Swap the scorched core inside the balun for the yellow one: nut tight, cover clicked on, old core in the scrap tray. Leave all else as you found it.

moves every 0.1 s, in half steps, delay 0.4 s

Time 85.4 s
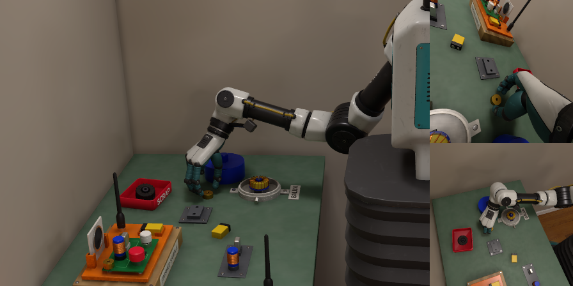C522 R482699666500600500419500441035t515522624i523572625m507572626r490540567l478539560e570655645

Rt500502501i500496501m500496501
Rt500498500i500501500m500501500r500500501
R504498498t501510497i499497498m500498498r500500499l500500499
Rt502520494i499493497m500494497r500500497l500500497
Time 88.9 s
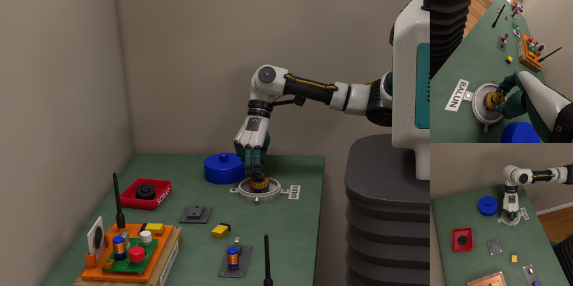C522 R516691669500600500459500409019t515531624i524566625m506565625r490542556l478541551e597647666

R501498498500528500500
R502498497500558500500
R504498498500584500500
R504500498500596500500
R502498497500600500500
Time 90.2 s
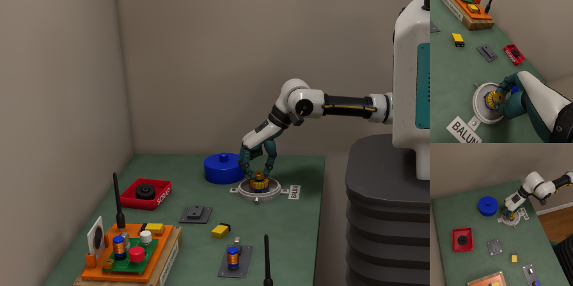C522 R516691669500600500400500499019t515531623i524566625m506565625r490542556l478541551e619651659

R498498496501626498500
R498500496501624498500
R498498496501614498500
R498498496501594498500t503520493i498489497m500491497r500501499
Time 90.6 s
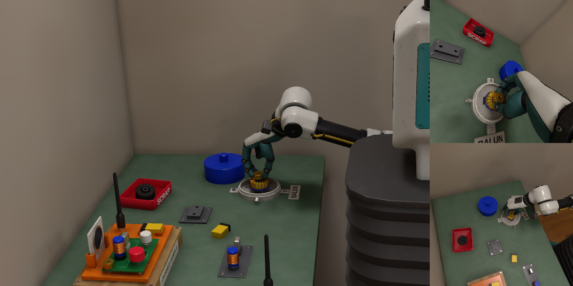C522 R516691669500600499426500567019t515531623i524566625m506565625r490542556l478541551e608668631

R499498497501568498500t501509498i499495499m500496499r500501500
R499498497501540498500t500499500i500501500m500501500r500499500
R499498497501500498500t500497500i500502500m500502500r500499500
R501498498498460499500t500496500i500504500m500504500
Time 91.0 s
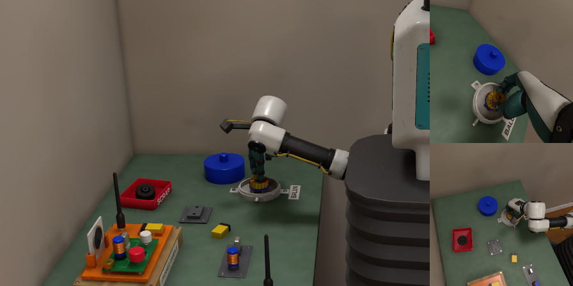C522 R516692669499600499497501600019t514531623i524566625m506565625r490542556l478541551e587670614

R501498498500424500500t501496500i500504500m500504500
R503498499500400500500
R503496499502388501500t500497500i500501500m500501500r500499502l500499501
R502496501500384500500t500497500r500499504l500499504
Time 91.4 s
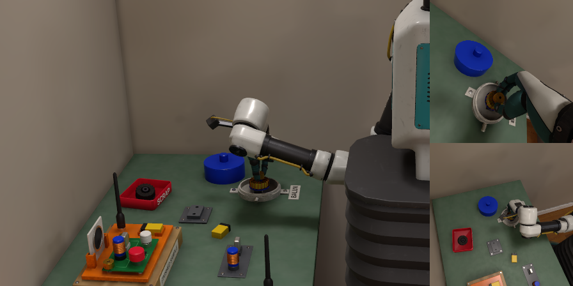C522 R516692669500600500526500597023t514529624i524567625m506567625r490542556l478541551e579668613

R502496501499382502500m500501500l500499503
R500496500499382502500r500500506l501499505
R501496498499384502500l501499504
R499496497499386502500r500500504l501499504
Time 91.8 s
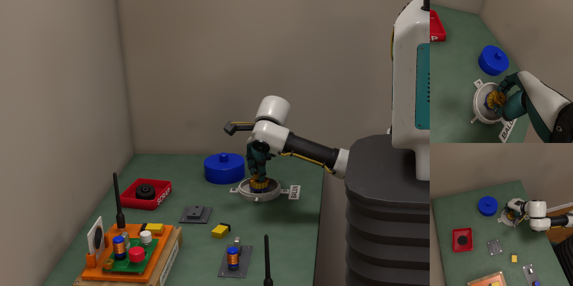C522 R516692669501600500468500595031t515525624i524571625m506570625r490541557l478541551e594670617

R499496497499390502500
R498496499499394502500r500500502
R497496501497398501500
R497496501498400499500
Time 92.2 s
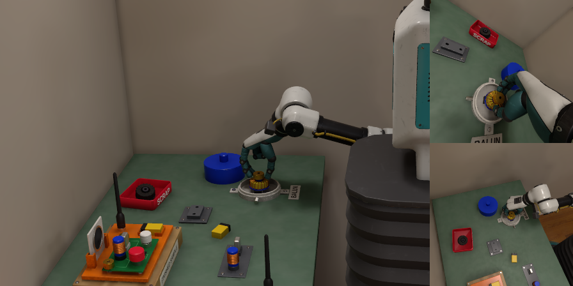C522 R516692669501600500410500544033t515523624i524571625m506571625r490540563l479539557e613663641

R497494501500398500500
R497494501499396502500
R496494500497392501500
R497496498498402499500
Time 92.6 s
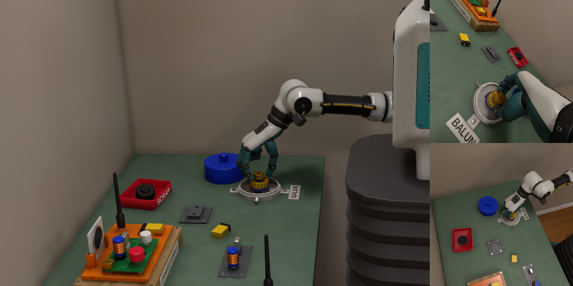C522 R516692669500600501403500475034t515523624i524571625m506571625r490540566l479539559e618647664

R498496496498416499500t500503500i500496500m500496500
R499496497500444500500m500497500
R501496498500468500500t501508499i499497499m500497499r500500499l500500499
Rt500506500i500496500m500496500r500500501l500500501
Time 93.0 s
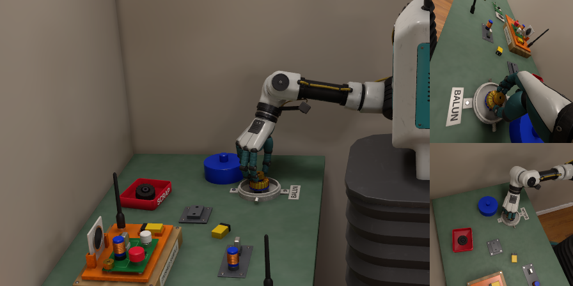C522 R516692670500600500441500419034t515523624i524571625m506571625r490540566l479539559e603646667

R501496498501504498500t500507501r500500501
R501496498501530498500t500496501i500500501m500497501l500500501
R501498498501556498500i500503500m500496500
R503498499500584500500t500500499i499499500m501500500
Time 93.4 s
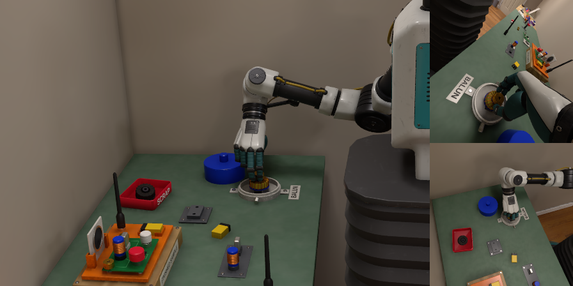C522 R516692669499600500480499402026t515526624i524567625m506568625r490540566l479539559e589649662

R503498499502602501500t501514497i499493498m500496498r500500498l501500498
R504496498502608501500t502524494i498488497m500491496r500500497l501500497
R502496497501606503500t503526491i498486496m499488495r500500497
R500496496499602502500m499487495r500500497l501500497
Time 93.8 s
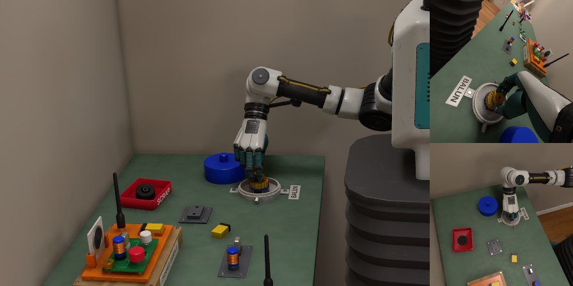C522 R516692669501600500465500406026t515526625i524567626m506565626r490540567l478539560e594649664

R499496494499602502500r500500497
R499496494502602501500r500500497l501501497
R498496496502606501500m500488495r500500497
R498496496502610501500r500500497l500500498
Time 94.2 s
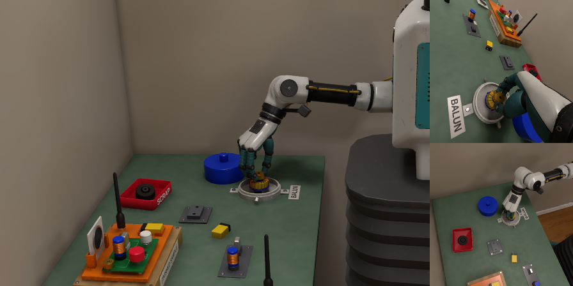C522 R516692669501600500414501449020t514531624i524566625m506565625r490540564l479539558e613645667

R498496496503612499500l500500498
R498496496501614498500r500501498
R497496498501616498500
R497496498501616498500t505524491r499501498l500501499
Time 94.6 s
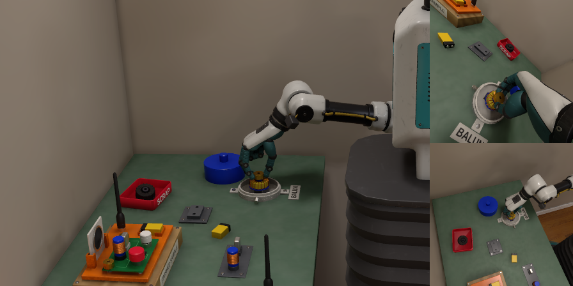C522 R516692669500600499401500515019t514531624i524565625m506565625r490540560l480540554e618656653

R497496498501616498500
R497496498501610498500
R497496498501598498500r500502499l500501499
R497496498501576498500t503516495i499492498m500492497r500501500
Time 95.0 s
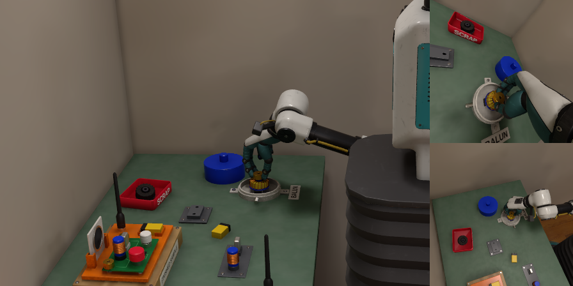C522 R516692669499600499439500579019t514531624i524565625m506565625r491541558l479540552e604669625

R499496497501550498500t501504499i500498499m500498499r500499500l500500501
R499496497501528498500t500498500i500502500m500501500l500499501
Rt501497500i500504500m500503500
R499496497t501494500i499507500m500506500r500500501
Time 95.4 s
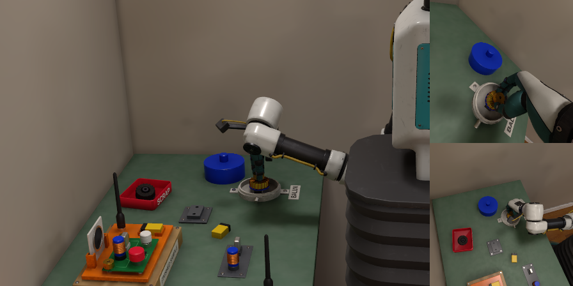C522 R516692669499600499507501600019t514530624i524565625m506564625r490542556l478541551e585669614

Rt501493500m500506500r500500504l500500503
Rt501496500i500502500m500503500l501499503
Rr500500506
R501496498500480500500l501498503
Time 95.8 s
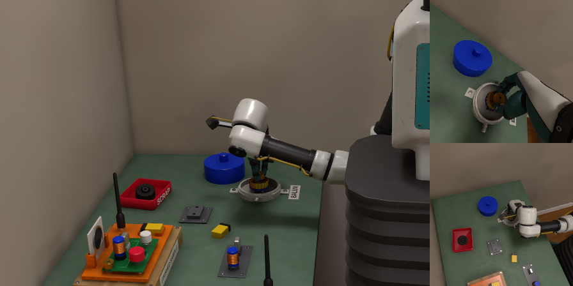C522 R516692669500600500530500595024t514528624i524567625m507567625r490541557l478540552e579668614

R501496498500454500500r500500504
R503498499500424500500l500500502
R503498499500400500500r500500502l500500502
R503498499500386500500
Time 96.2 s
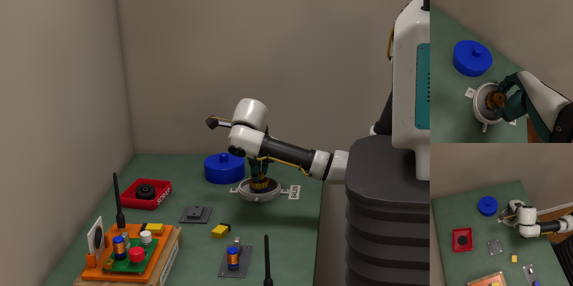C522 R516692669500600500530500595035t515522624i524572625m507572625r490540561l478540555e578668614

R503496499500384500500
R501496498500384500500l501501501
R501496498499382502500
R499496497499384502500
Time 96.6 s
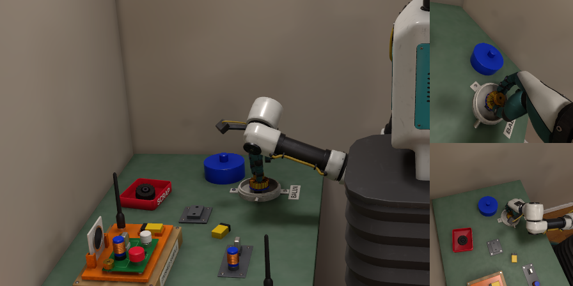C522 R516692669500600500486500599034t515522624i524571625m507571625r490540565l478539558e589670615

R501496498499386502500
R499498497497390501500
R498498499497396501500
R497496501497400501500
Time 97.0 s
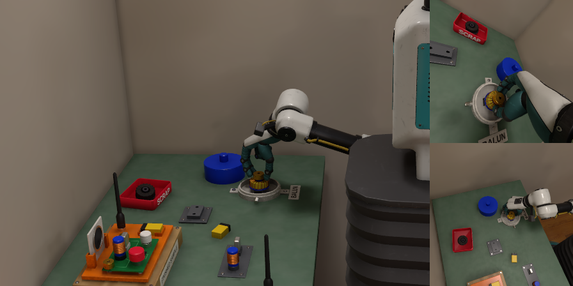C522 R516692669501600501421500561034t515522624i524571625m507571625r490540566l479539559e609667633

R497496501500400500500
R497496501500398500500
R498496499498394499500
R498496499497392501500
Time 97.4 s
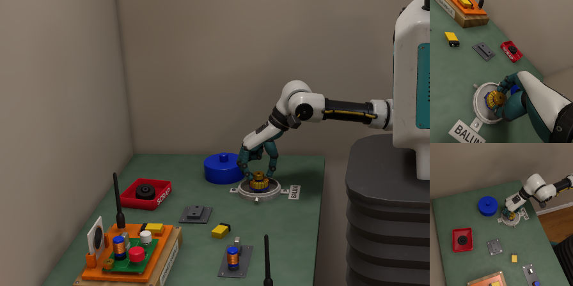C522 R516692669500600501400501491034t515522624i524571625m507571625r490540566l479539559e618650660

R497494498497400501500
R497496498498416499500t500504500i500495500m500495500
R499496497499442497500i500496500m500497500
R501496498501468498500t500509499i499496499m500496499r500500499l500500499
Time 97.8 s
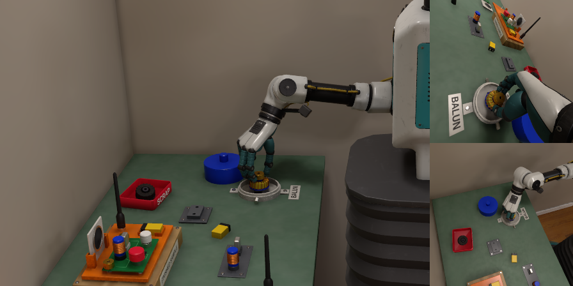C522 R516692669500600501428501431034t515522624i524571625m507571625r490540566l479539559e608646667

Rt500503500i500495500m500495500r500499500l500500501
R503496499500506500500t500499500r500499500
R502498497500530500500t500497500i500501500m500496500l500500501
R503498499500556500500t500507499i499498499m500498499r500501499l500500499
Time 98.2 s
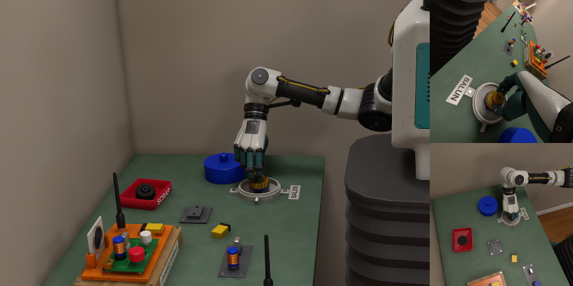C522 R515692669500600500477500403028t515525624i524568625m507568625r490540566l479539559e590649663

R503498499501582498500t501517496i498493498m499493497r500500497l500500497
R503498499500602500500t502525492i498488497m499489495l501500497
R502496497500610500500i498487496r500500497
R502496497501608503500t503523492i498486495m500487494r500500497l501501497
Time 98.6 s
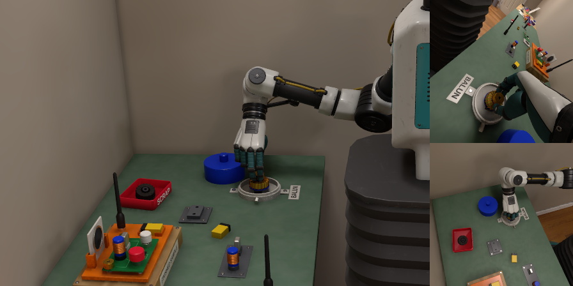C522 R516692669500600500474500403024t515526624i524566626m507565626r490540566l479539560e591649663

R500496496502602501500r500500497
R500496496502602501500i499486496r500500497l500500498
R500496496500604500500m499487495r500500497l500500498
R500496496501606503500
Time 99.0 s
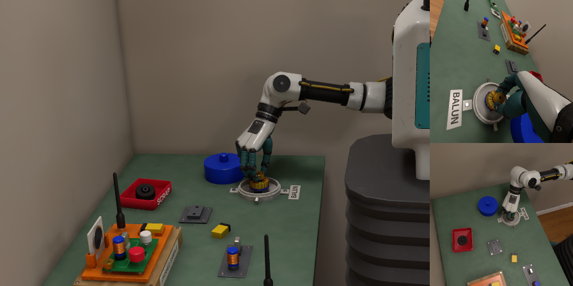C522 R516692669501600500423501436020t515530624i523566625m506564625r490540563l479539557e609645668

R500496496502610501500r500501498l500501498
R500496496502614501500
R498496496500616500500
R498496496501618498500t504523492r499501499l500501499
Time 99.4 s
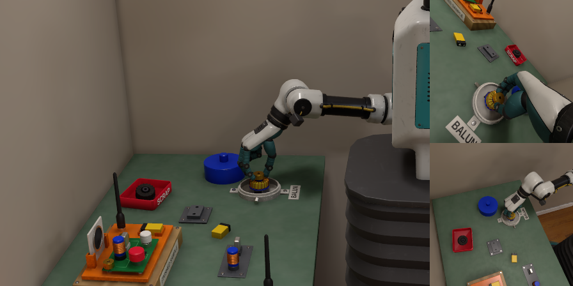C522 R516692669501600500400501497020t514530624i525565625m507564625r490540559l479540554e618651659

R498496496501618498500
R498496496501618498500
R498496496501612498500r500502499
R498496496501598498500
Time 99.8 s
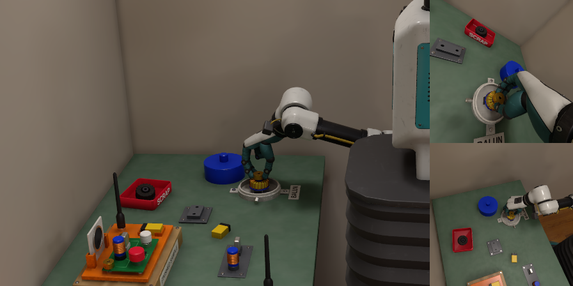C522 R516692669499600499424500565019t514530624i525564625m506564625r490540558l479541552e609667632

R498496496503578499500t503516496i498492498m500492497r500501500
R498496496503552499500t501504499i499498499m500498499r500499500
R499496497500520500500t500498500i500501500m500501500
R499496497500480500500t500497500i500503500m500503500r500499500
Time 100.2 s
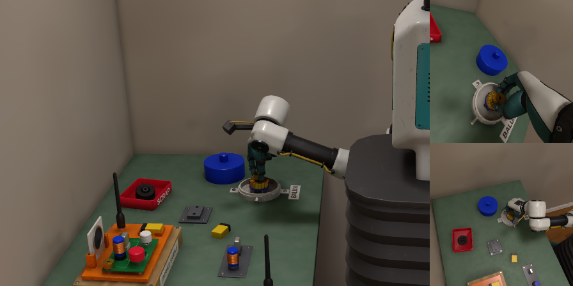C522 R516692669500600499490501599019t515530624i525564625m506564625r490542557l478542552e589670615

R501496498500442500500t501494500i500506500m500506500r500499501l500500501
R501498498500410500500t501494500m500506500r500500504l501498503
R503496499500392500500t500496500r500499503l501497503
R503496499500386500500i499501500m500501500r500499506l500499502
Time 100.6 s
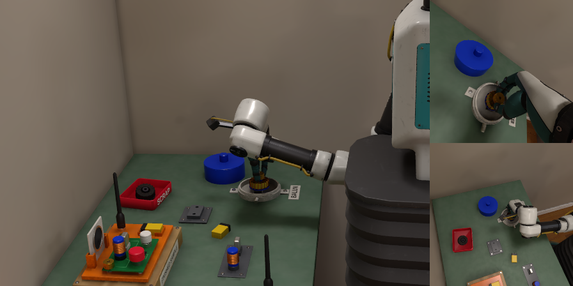C522 R516692669500600500527500596022t514529624i525566625m506565625r490542556l478542551e579668614

R503496499501384503500l500500502
R500496500499384502500r500500504l500500502
R501496498499382502500r500500502
R499496497499384502500r500500502l500500502
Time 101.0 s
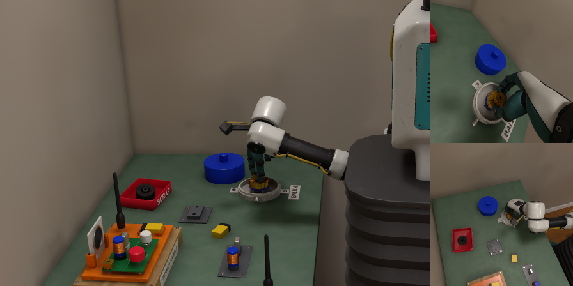C522 R516692669501600500477501597034t515522624i525571625m506572625r490541559l479540554e592670616

R499498497499388502500
R498496499497394501500l500500502
R498496499498398499500
R497496501498400499500
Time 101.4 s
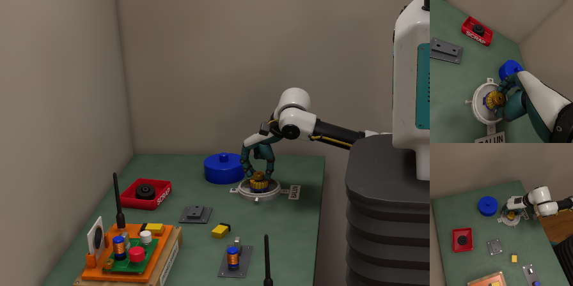C522 R516692669501600500415500553035t515522624i524572625m506572625r490540564l478539556e611665637

R497496501499398502500l501500501
R497496501497396501500
R498496499497394501500
R497496498498396499500
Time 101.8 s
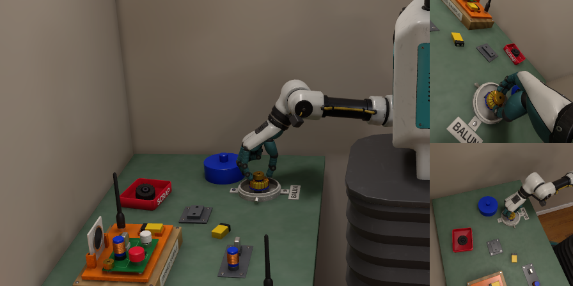C522 R516692669501600501401501484035t515522624i524572625m506571625r490540566l478539558e618649662

R497496498500408500500
R498496496500430500500t500510500i500489500m500489500
R499496497498454499500t501505499i500498499m500497499
R503496499499476497500t500502500i500497500m500497500
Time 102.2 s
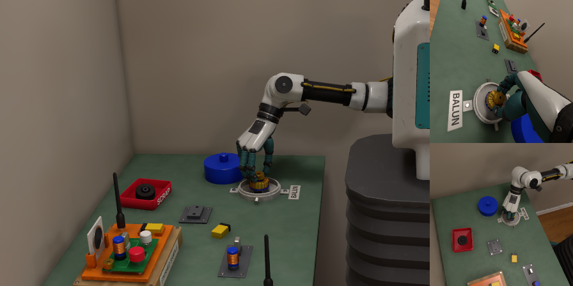C522 R516692669500600500434500425035t515522624i524572625m506571625r490540566l479539559e606646667

Rt500502499i500497499m500498499
Rt501512498i499491499m500492498r500501498l500500499
Rt502522494i498487497m499488496r500500497l500500497
R501496498t502523492i498487496m499488495r500500497
